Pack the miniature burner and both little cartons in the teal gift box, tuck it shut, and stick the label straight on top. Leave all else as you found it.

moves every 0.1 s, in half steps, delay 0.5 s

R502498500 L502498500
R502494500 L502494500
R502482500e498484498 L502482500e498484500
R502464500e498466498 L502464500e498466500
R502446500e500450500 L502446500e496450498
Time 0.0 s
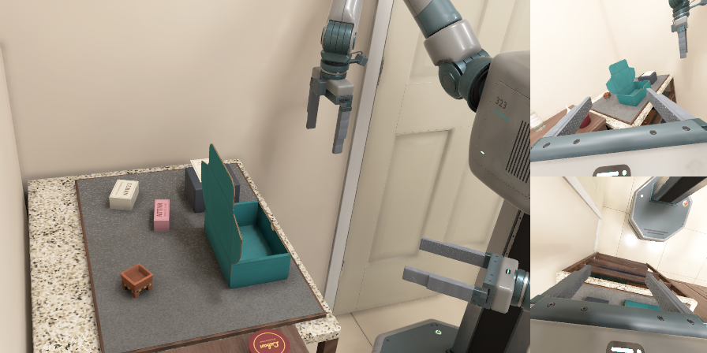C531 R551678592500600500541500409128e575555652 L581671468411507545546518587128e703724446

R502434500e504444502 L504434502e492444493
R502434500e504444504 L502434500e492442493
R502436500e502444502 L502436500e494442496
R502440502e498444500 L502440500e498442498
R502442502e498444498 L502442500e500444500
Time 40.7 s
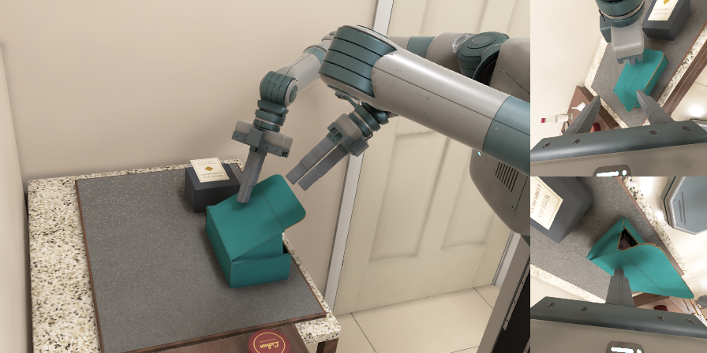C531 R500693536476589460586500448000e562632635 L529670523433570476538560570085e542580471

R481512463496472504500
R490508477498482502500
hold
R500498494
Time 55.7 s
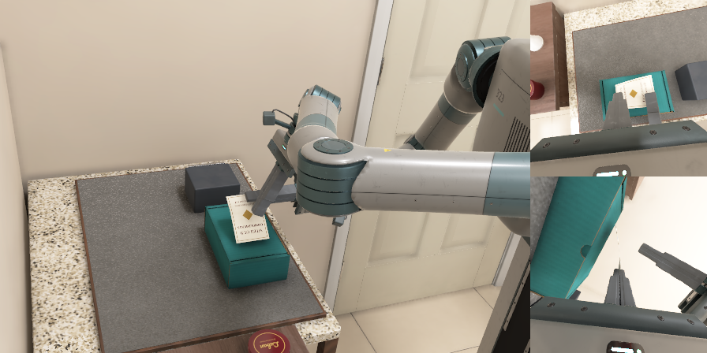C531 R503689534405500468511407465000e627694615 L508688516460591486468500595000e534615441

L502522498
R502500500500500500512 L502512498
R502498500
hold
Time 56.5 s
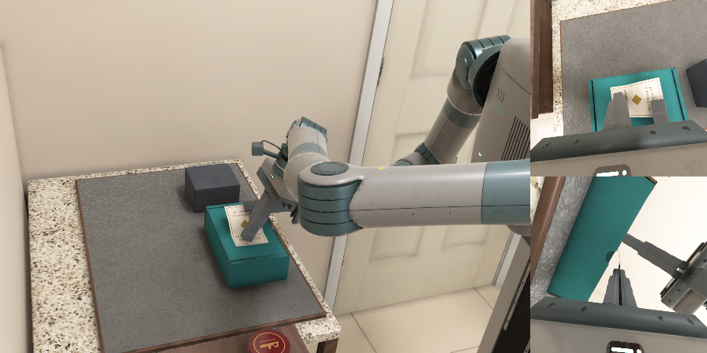C531 R502697536405500468512407465002e633696610 L505704517459590486468500595000e535625443

R533476573
R552472584 L500502498
R564472585e591454541 L500486500
R568474579500500502528e600460525 L500468506500500500527
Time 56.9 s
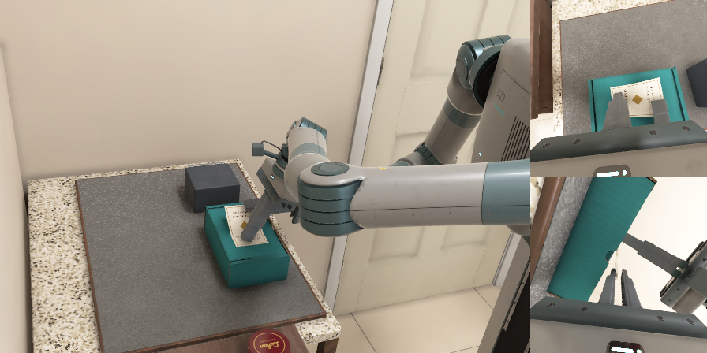C531 R502697537405500468512407465012e633696611 L505704517459590486468500595000e535625443

R560478564e592470509 L490460529
R549482550e576478499 L482464555
R532488530e549488493 L477488571
Re527496492 L479510571
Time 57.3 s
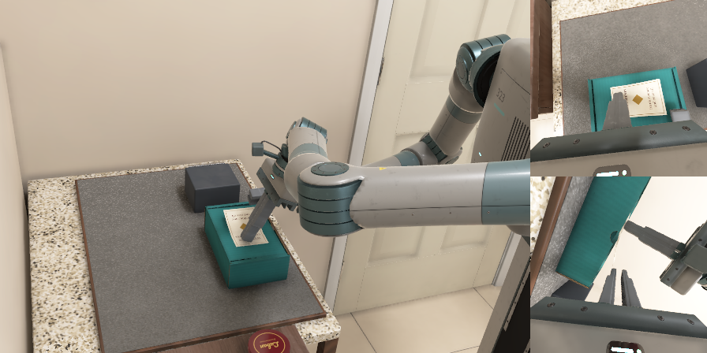C531 R507694547405500468511407465012e639690618 L504704517459590486468500595000e535625443

L486526549
R502498500 L492532524
L498526506
L500516498
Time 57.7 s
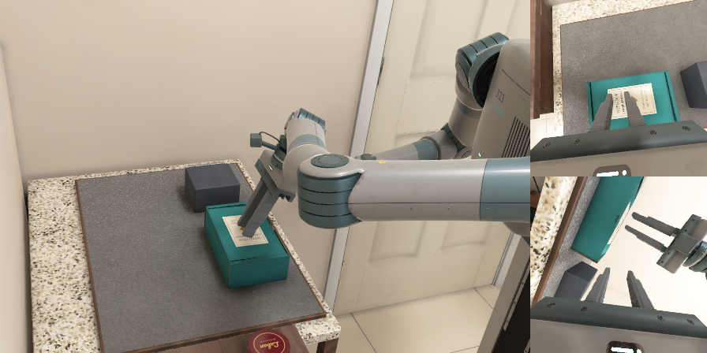C531 R516691558405500468512407465040e653684622 L503700521459590486468500595027e535623447

hold
L504500500
L506472498
L512438495502500498523
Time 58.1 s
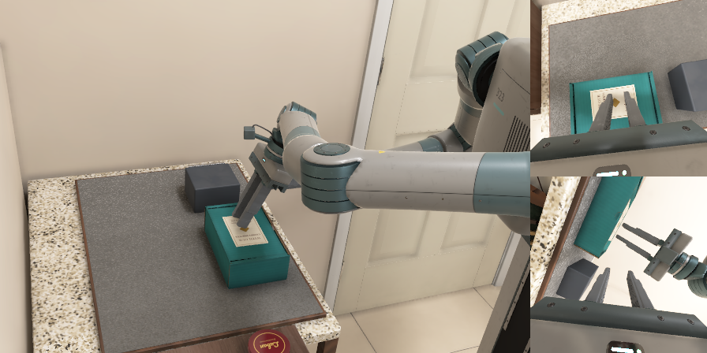C531 R518690560405500468512407465040e657683621 L500702530460590485467501595027e537625457

L535412482
L562406468500500500500
L583414458e487448459
Re498500502 L589424456
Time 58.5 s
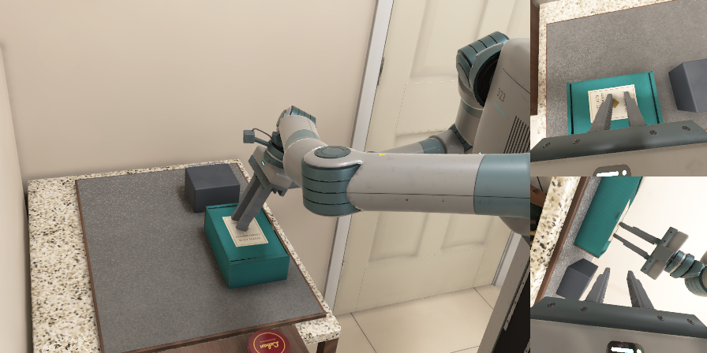C531 R518690560405500468512407465040e657683621 L500704530459590486467500595027e537626457

Re496500502 L579440460
Re498500502 L562454468
Re498500500 L540472479
hold
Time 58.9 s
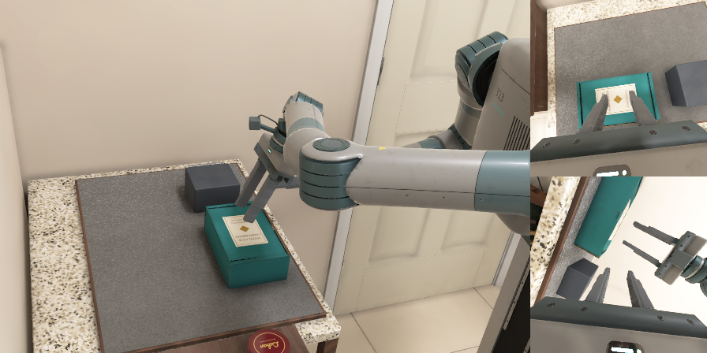C531 R518690560405500468512407465040e657683621 L504694528460591487468499595050e535620453

R502498498
hold
hold
hold
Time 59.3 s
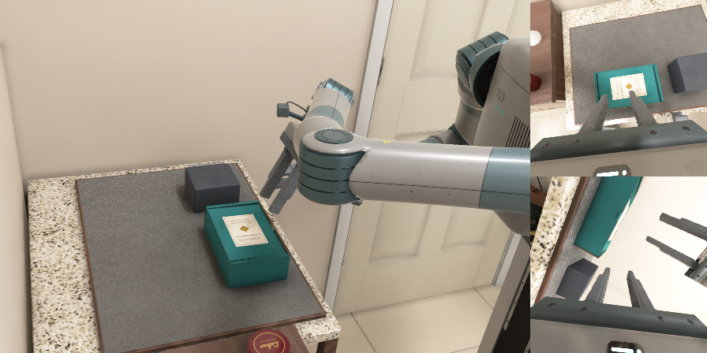C531 R518690560405500468512407465040e657683621 L517683522459590487468499595050e534613447

hold
hold
hold
hold
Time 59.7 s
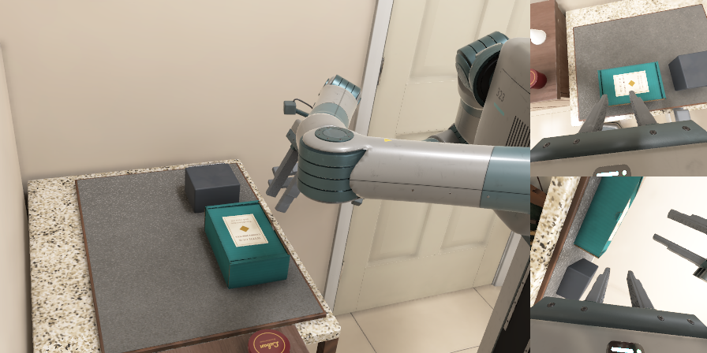C531 R518690560405500468512407465040e657683621 L519681521459590486468500595050e534612446

hold
hold
hold
hold
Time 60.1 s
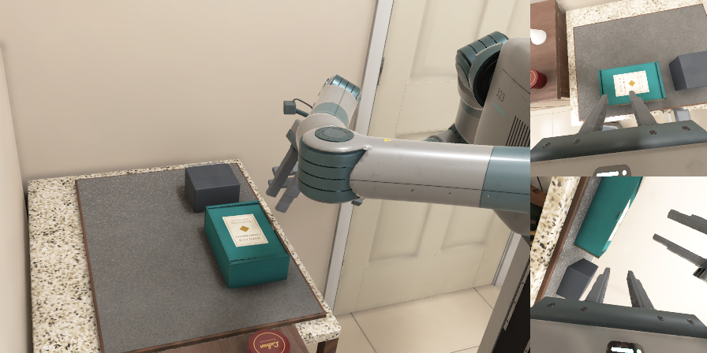C531 R518690560405500468512407465040e657683621 L519681521460590486468500595050e534612447

hold
hold
hold
hold
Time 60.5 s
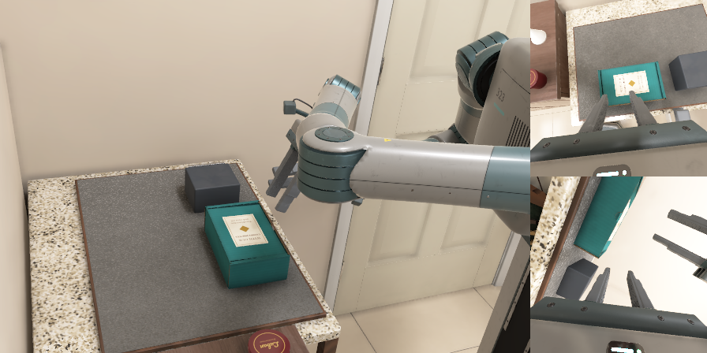C531 R518690560405500468512407465040e657683621 L519681521460590486468500595050e534612447

done
